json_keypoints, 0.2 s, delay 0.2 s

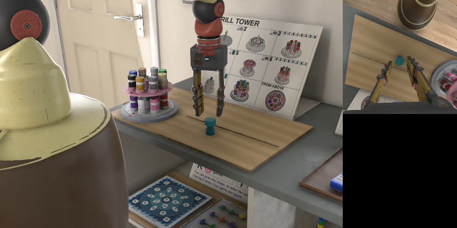R 538 -33 91, 0 0 -100, -41 91 0, 43. Base. Camera -297 -745 550, 64 66 -40, 71 -71 -5
{"arm": {"points": [537.8, -33.2, 211.1, 550.6, -61.7, 91.0, 524.4, -4.2, 91.2]}, "base": [0.0, 0.0, 0.000]}

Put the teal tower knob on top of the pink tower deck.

{"arm": {"points": [537.9, -33.4, 190.0, 550.8, -61.9, 70.0, 524.6, -4.4, 70.1]}}
